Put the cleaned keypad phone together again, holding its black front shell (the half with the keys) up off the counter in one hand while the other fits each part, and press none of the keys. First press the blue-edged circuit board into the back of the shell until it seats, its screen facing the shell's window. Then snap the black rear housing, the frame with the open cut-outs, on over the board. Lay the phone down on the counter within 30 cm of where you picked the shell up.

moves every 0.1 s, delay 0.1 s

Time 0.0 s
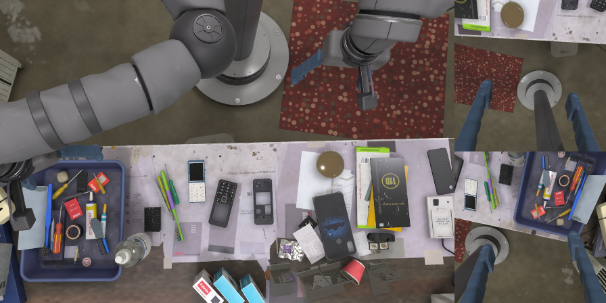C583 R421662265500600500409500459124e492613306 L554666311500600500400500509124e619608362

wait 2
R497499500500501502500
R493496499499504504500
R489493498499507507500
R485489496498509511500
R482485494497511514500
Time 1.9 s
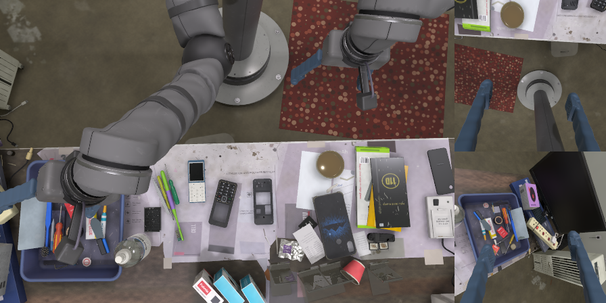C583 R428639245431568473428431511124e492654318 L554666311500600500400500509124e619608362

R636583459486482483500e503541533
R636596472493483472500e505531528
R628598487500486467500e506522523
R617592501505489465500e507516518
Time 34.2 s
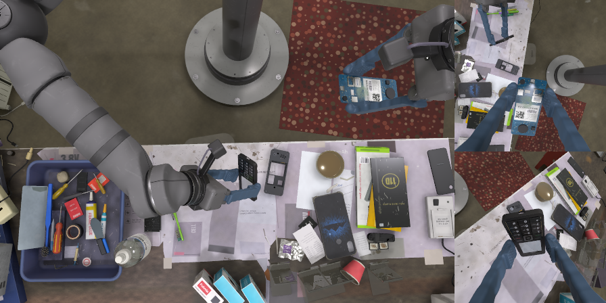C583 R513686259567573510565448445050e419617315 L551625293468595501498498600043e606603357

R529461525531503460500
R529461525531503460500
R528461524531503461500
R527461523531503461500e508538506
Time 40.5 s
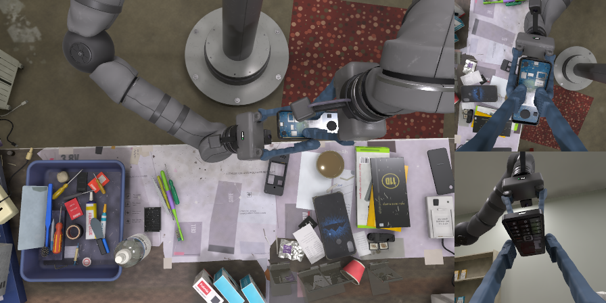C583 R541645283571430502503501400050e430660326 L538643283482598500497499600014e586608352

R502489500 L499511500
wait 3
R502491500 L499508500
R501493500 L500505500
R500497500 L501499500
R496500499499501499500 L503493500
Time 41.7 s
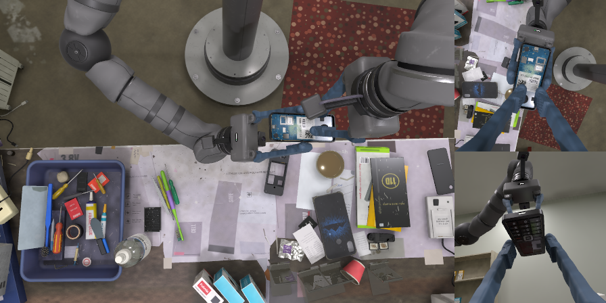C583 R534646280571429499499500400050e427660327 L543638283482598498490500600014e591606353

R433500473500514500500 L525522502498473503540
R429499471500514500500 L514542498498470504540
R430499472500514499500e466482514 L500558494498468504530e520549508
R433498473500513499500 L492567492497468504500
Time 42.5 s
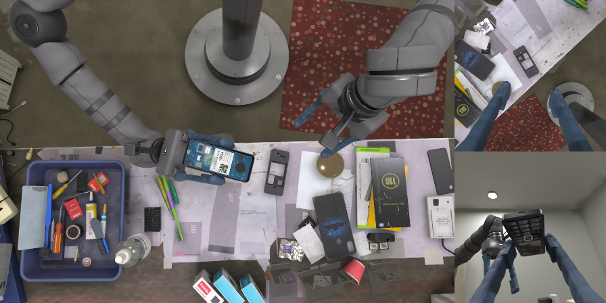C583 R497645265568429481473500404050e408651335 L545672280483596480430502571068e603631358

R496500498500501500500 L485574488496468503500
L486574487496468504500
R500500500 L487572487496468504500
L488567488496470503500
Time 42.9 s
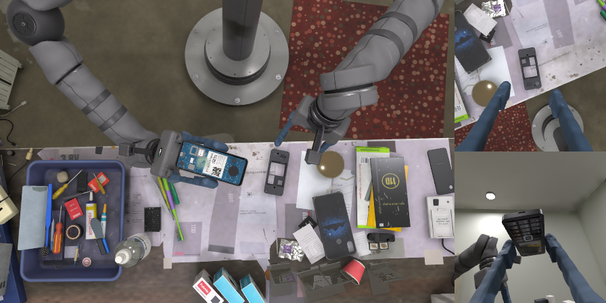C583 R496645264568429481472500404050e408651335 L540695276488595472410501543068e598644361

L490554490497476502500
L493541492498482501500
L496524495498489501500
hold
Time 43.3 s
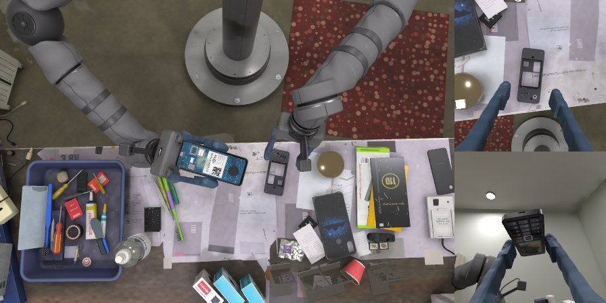C583 R496645265568429481472500404050e408651335 L537710273493594467402500521068e591651362

hold
hold
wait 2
L500504499
L500508498
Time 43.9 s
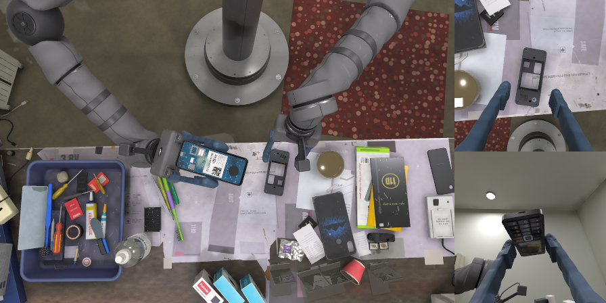C583 R496645265568429481472500404050e408651335 L537711273494594466402500519068e591651362

L500516497
L500521497
L500524497
L500523497
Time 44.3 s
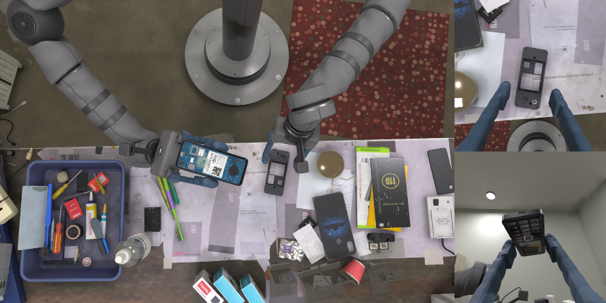C583 R496645265568429481472500404050e408651335 L537716272494594466402500519068e589653363

L499519498
L499514499
L500509500
L500506500
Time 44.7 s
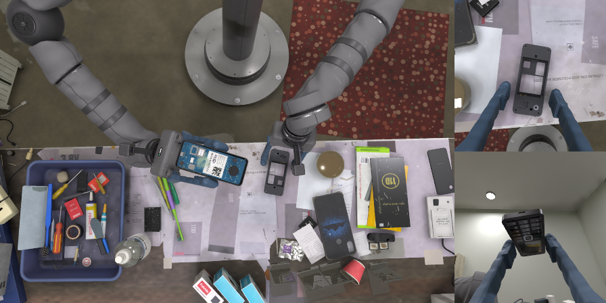C583 R496645265568429481472500404050e408651335 L537721272494594466402500519068e587654363

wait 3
L501502500500500500490
L501502500500500500490
L500502500500500500490
hold
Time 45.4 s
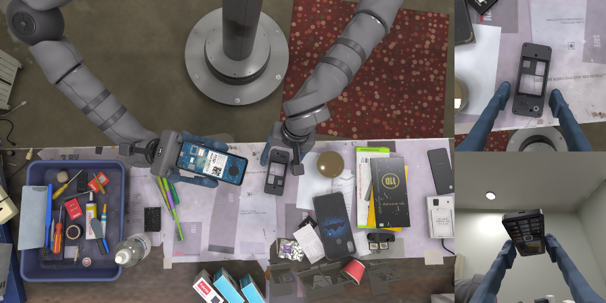C583 R496645265568429481472500404050e408651335 L537722272493594466402500519068e587655364

hold
L501502500500500500469
hold
hold
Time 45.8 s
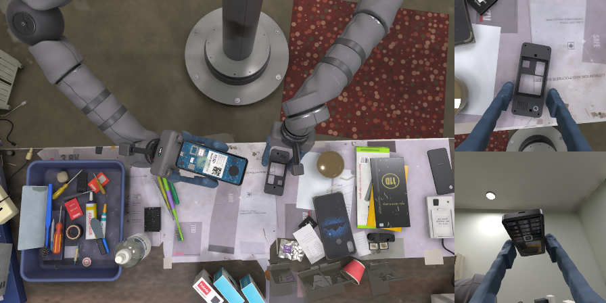C583 R496645265568429481472500404050e408651335 L537722272493594466402500519057e587655364

hold
hold
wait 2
L501497500
L500490500
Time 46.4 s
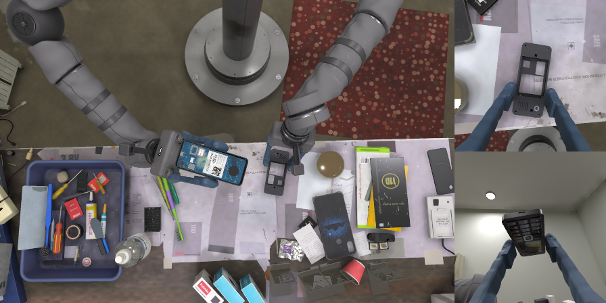C583 R496645265568429481472500404050e408651335 L537722272493594466402500519051e587655364

L501477502500503500500
L501463505500507501500
L506449510499513501500
L511440514499518502500
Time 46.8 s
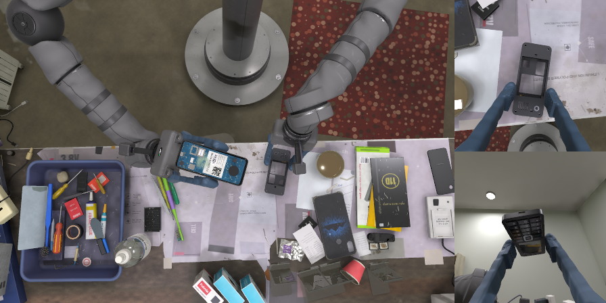C583 R496645265568429481473500404050e408651335 L537715272492594466403500523051e592653363

L518434517499523503500
L523430517499526503500
L527429518498528503500
L529428517498528503500
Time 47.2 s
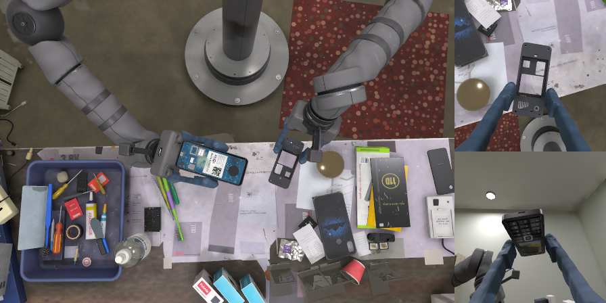C583 R496645265568429481473500404050e408651335 L542698277483593467409498542051e603649365

R503500501 L531429518498528503500
R508500503500499500500 L531429518498529503500
R519501508500496500500 L531429518498529503500
R531501512500493500500 L531428518498529504500
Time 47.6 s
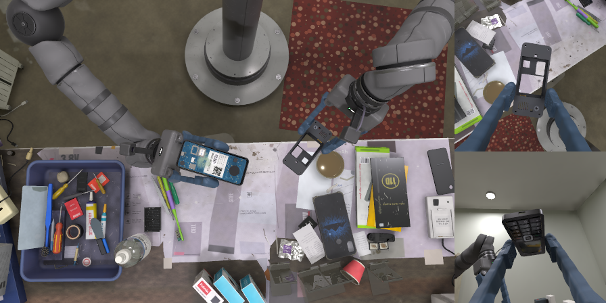C583 R497645265568429481473500404050e408651335 L551675282471591471426497567051e616641366

R543502517500491500500 L531428518498529504500
R552502521500489500500 L530429517498529504500
R557502523500488500500 L521434513498528503500
R559503524500487500500 L508442507498528503500
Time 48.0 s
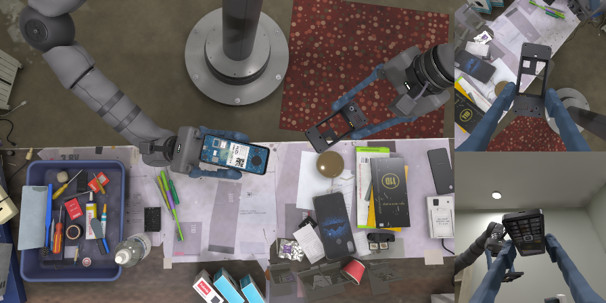C583 R511646270569429488483500402050e415656332 L562650289458589481454497589051e625626368

R559503524500486501500e533511484 L485456497498528503500
R558502523500486501500e535509484 L466469488498527503500
R552500521500488501500e531507485 L455484482498523502500
R545498518500491501500 L454494482498518502500
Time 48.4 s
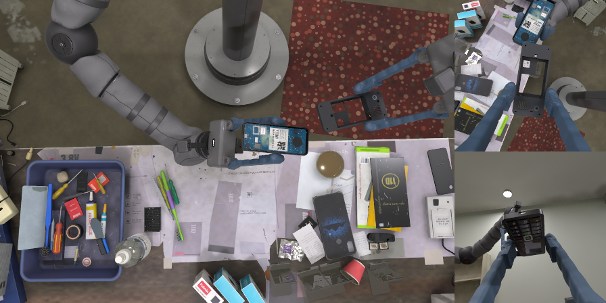C583 R529647278570429498497500400050e426660328 L558636288451587494483498599051e615615360

R533496514 L464502486498511501500
R521495509 L477505490
R511496505 L488505495
R505498503
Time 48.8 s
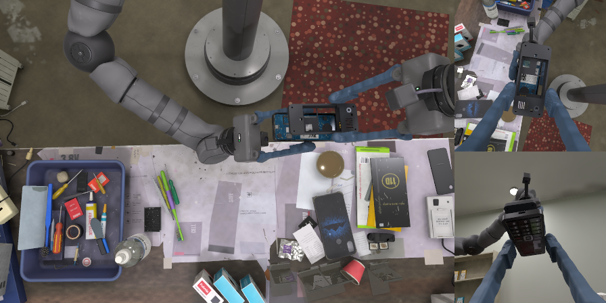C583 R539646282571429502503500400050e430661326 L547636283450587499496499600051e605613356

L498501499
hold
R500500500
hold
L500501500500501500500
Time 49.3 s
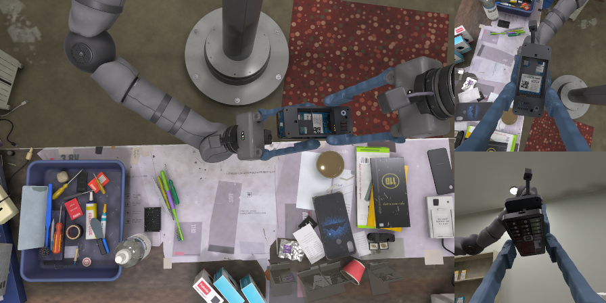C583 R541645283571430502503500400050e431661326 L546637283450587498496500600051e604614356

L500503500
L499506500
L498509500499501500500
L498511500
L498510500
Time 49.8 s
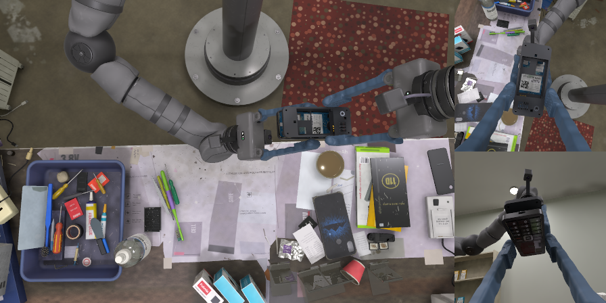C583 R541645283571429502503500400050e431661326 L545639283450586499497500600051e604615356

L499509500
L499507500
L499506500
L499504500
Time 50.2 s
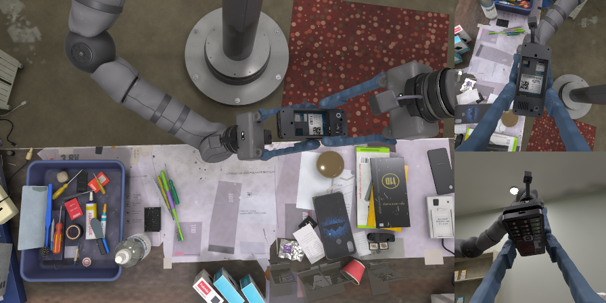C583 R541645283571429502503500400050e431661326 L545641283450586498497500600051e604617356

hold
hold
hold
L500500500500500500510
hold
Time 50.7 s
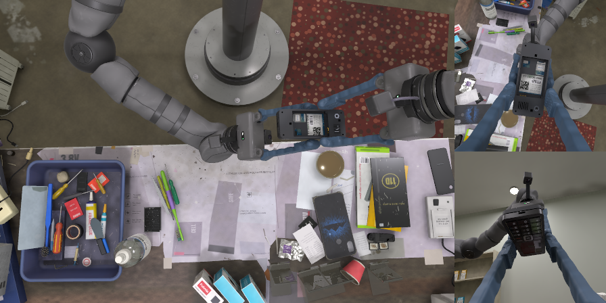C583 R541645283571429502503500400050e431661326 L545642283450586498498500600051e604618356

hold
hold
hold
L500498500
L501495500
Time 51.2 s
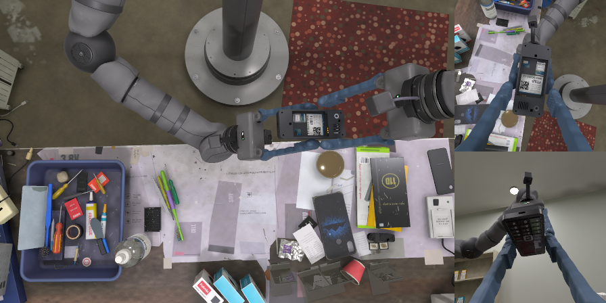C583 R541645283571429502503500400050e431661326 L545642283450586498497500600061e604618356

L500491500500500497500
L499489500500500494500
L495489500500500488500
L492491500501500483500
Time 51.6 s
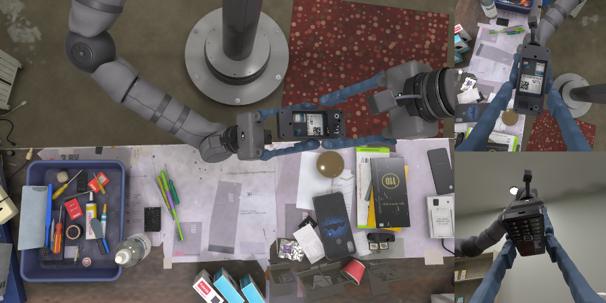C583 R541645283571429502503500400050e431661326 L545640283452588498498501600061e603615356

L488495500501499479500
L486497500501499478473
L488499499500499481500
L491500499500499485500
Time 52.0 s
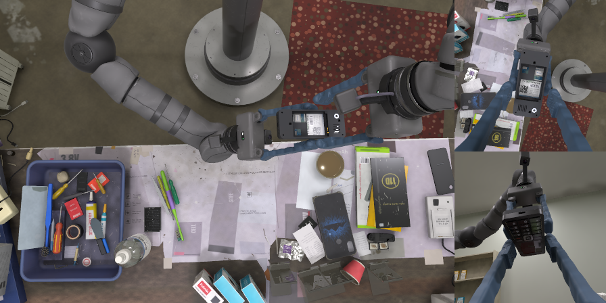C583 R541645283571429502503500400050e431661326 L542638283470595499497500600061e595606354

hold
L497500500
hold
hold
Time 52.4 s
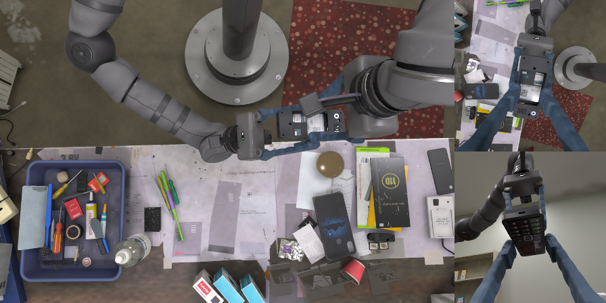C583 R541645283571429502503500400050e431661326 L539638283482598499496500600034e588602353

hold
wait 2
L499502500
L499503500
R500499500 L499506500
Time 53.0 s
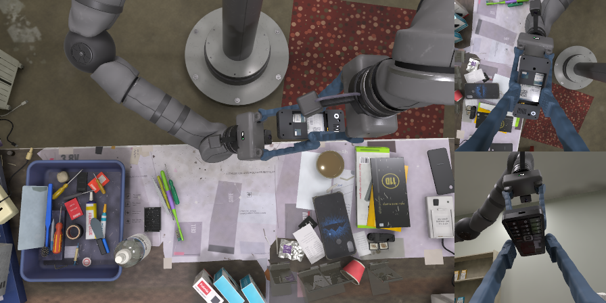C583 R541645283571429502503500400050e431661326 L539638283483598499496500600034e588601353

R500498500 L499507500
R501496500 L499508500
R501495500 L499508500
R501493500 L498509500
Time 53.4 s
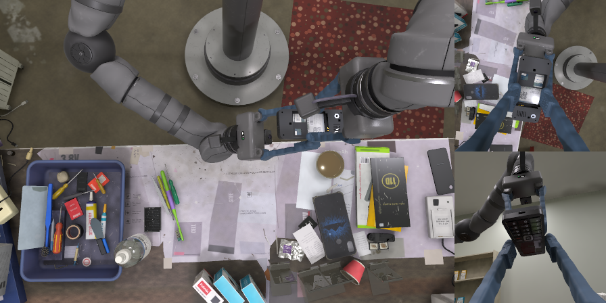C583 R541645283571430502503500400050e431661326 L539640283483598499496500600034e588603353

R502490500 L498511500
R502488500 L498512500
R503486500 L498514500
R503484500 L498514500
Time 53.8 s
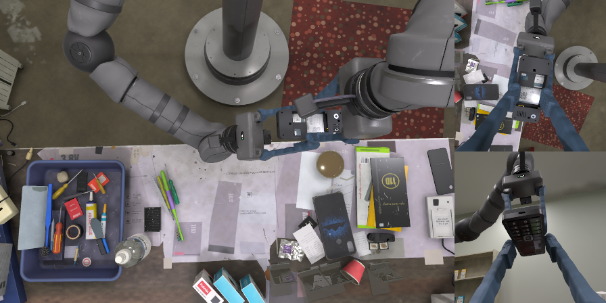C583 R540645283572430502503500400050e430660326 L539640283482598499496500600034e588603353

L498515500
R504483500
L498515500500500499500
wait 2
R503486500 L498512500
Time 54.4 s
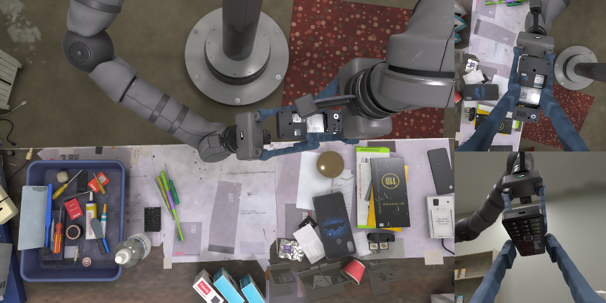C583 R540645283572430502503500400050e430660326 L539640283483598499497500600034e588603353

R502489500 L499509500
R500494499 L500502500
R497499498 L502495501
R493505496 L509487504
R487511494498500502500 L518480509500500500510
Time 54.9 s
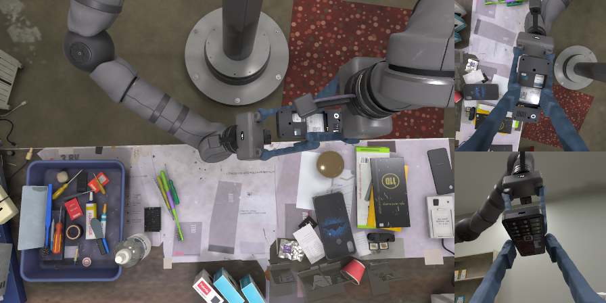C583 R540645282571430502503500400050e430661326 L539639283483599499497500600034e588603353

R483519492494499508500 L531477519
R480521489488499514500 L544481529500500500525
R477524486482498523500 L554489539e572505521
R475527484476498530500 L560495547500500500534e578508528
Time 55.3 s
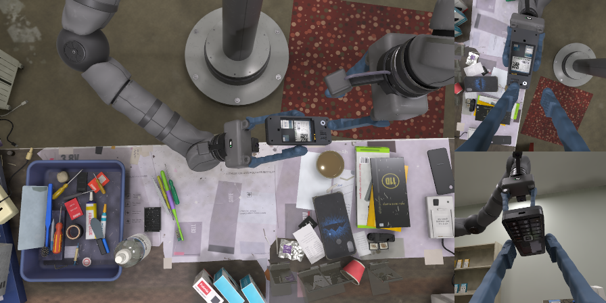C583 R535650280577436508504493400050e428659326 L549633289483599498496501600049e598600355

R473528482472498535500 L562500552e578510534
R471531481471497537500 L563503554501500500507e575508540
R471531481470497538500 L562505554e569507543
R469532480470498538500 L557505551e560506544
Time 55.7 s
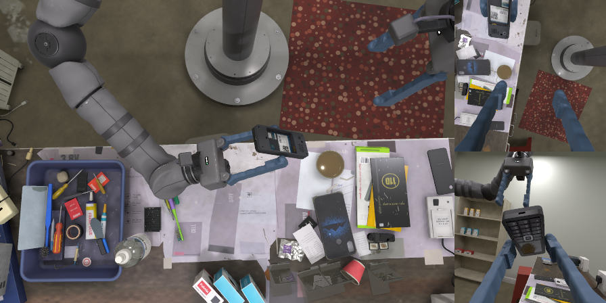C583 R526660274594479525517464408050e420642321 L570633306483599497496502600080e628604368

R469532479470498538500 L547504542
R468532478470498538500 L535503532
R468532478470498539500 L521502519
R467531478470497539500
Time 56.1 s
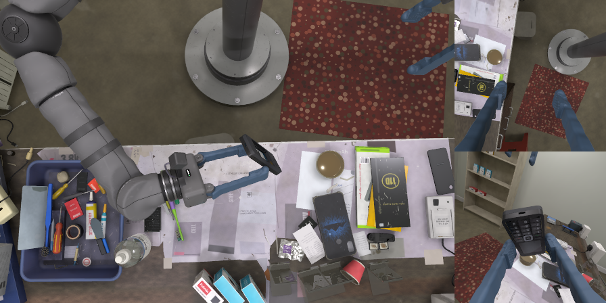C583 R516670267593527527537447424050e416629320 L583634318483598498496502600080e641605379

R466530477470498539500
R466530476470497538500
R465529476469497538500e493467501
R465529476469497538500
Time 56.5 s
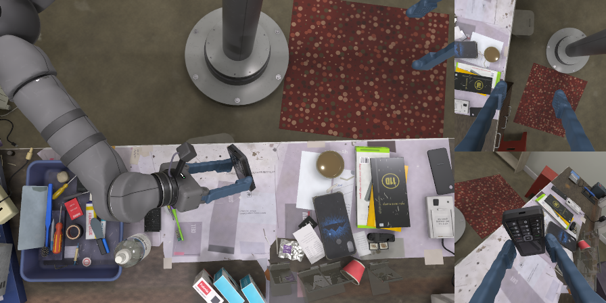C583 R507679261575564516559445441050e413621320 L584634319483599499496501600080e642605379

R465528475469498538500
R467528476469498538500
R474529477470498538500
R483531478470497538500
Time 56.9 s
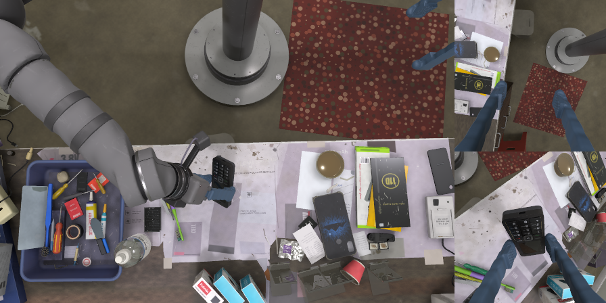C583 R495690253538592487583461461050e413612319 L584634319483599499496501600080e641605379

R494535479470497538500
R503539481471497536500
R511545481474498532500
R516550482477498526500e566516472
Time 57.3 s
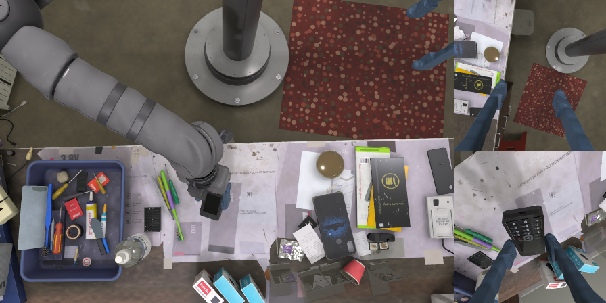C583 R494702247502591459595486472050e425611312 L584634319483599499496501600080e641605379

R516550485483499519500
R513546489488499513500
R508536494
R504526497497500504500
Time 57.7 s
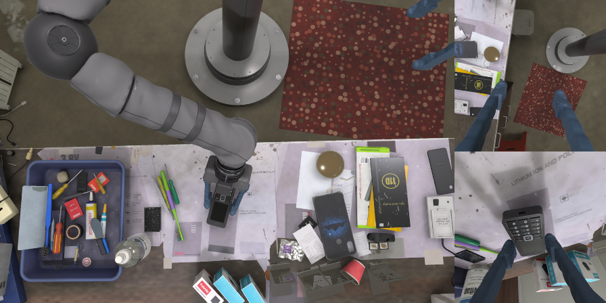C583 R498715242487583446597498474050e439615306 L584634319483599499496501600080e641605379

R501517500
hold
R500505500
R500502500500500500517
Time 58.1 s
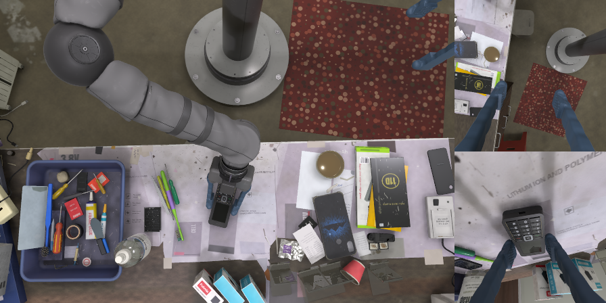C583 R498720242485582444597500474050e444620305 L584634319483599499496501600080e642605379

hold
hold
hold
hold
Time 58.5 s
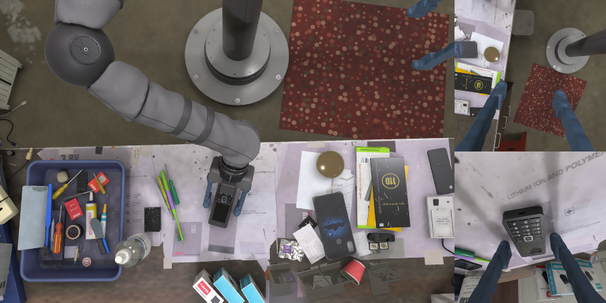C583 R498720242485582444597500474068e444620305 L584634319483599499496501600080e642605379

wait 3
R500495500
R500489500500500500505
R499478502
R496468505500500500510
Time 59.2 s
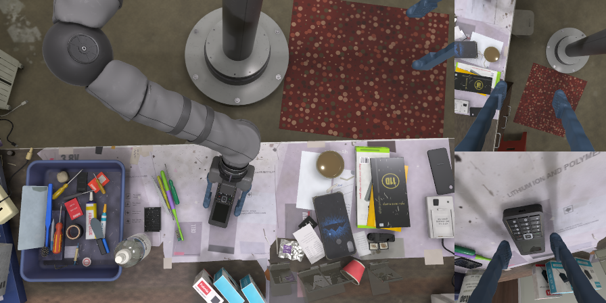C583 R498719242485582444597500474068e444620305 L584634319483599499496501600080e642605379

R491457512
R486450517500500500510e472466508
R483446522
R482447524
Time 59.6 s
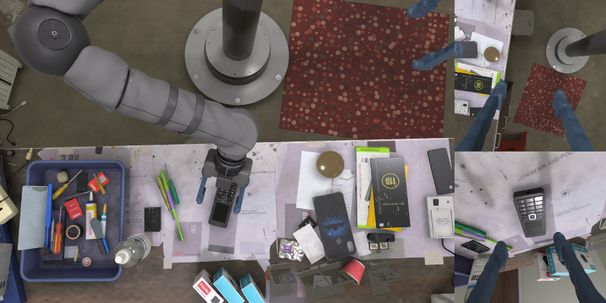C583 R495703247486582444597500475080e435609308 L584634319483599499496501600080e642605379

R485456521
R488467516
R493481509
hold
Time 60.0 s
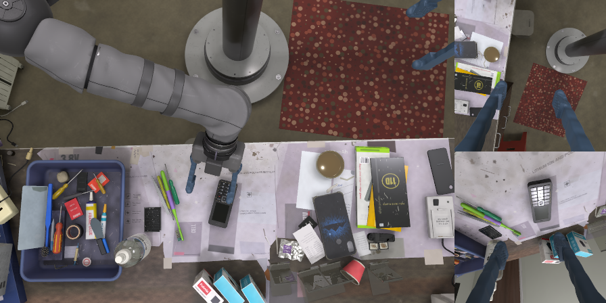C583 R491691252486582444597499475080e428603311 L584634319483599499496501600080e642605379

R499497502
hold
hold
hold
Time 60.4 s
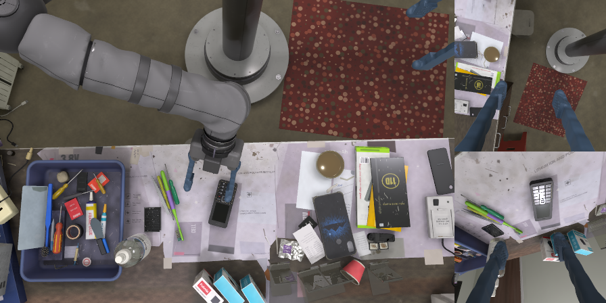C583 R490690253485582444597500474080e427602311 L584634319483599499496501600080e642605379

hold
hold
hold
hold
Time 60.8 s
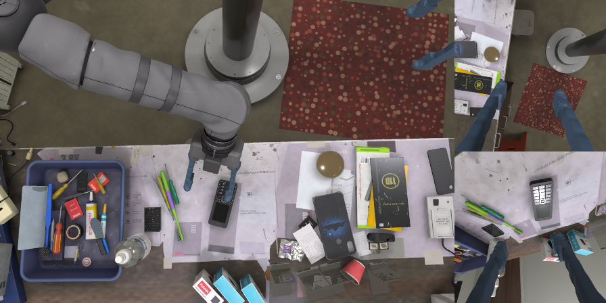C583 R490690253485582444597500474080e427602311 L584634319483599499496501600080e642605379

hold
hold
hold
hold
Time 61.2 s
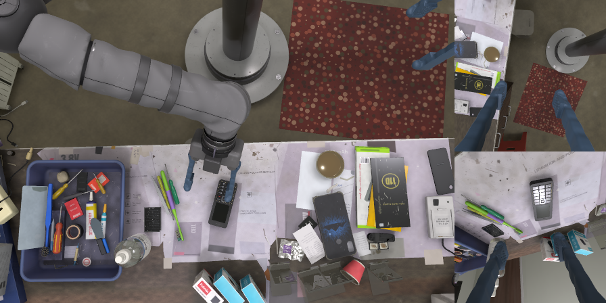C583 R490690253485582444597500474080e427602311 L584634319483599499496501600080e642605379

done
